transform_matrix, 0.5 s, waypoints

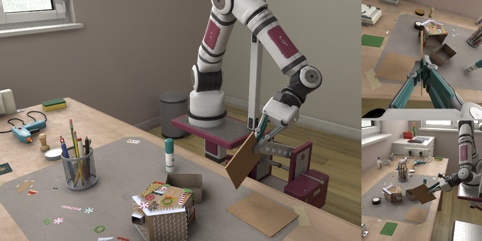R 581 462 144, 82 -5 -57, 8 -98 19, 2. Camera 1240 943 546, -59 -71 -37, -76 65 -4
matrix: 0.568 0.080 0.819 0.581 0.205 -0.978 -0.047 0.462 0.797 0.195 -0.571 0.144; gripper: 0.002

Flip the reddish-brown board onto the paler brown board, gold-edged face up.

matrix: 0.322 0.573 0.753 0.608 0.881 -0.473 -0.017 0.516 0.346 0.669 -0.657 0.134; gripper: 0.000
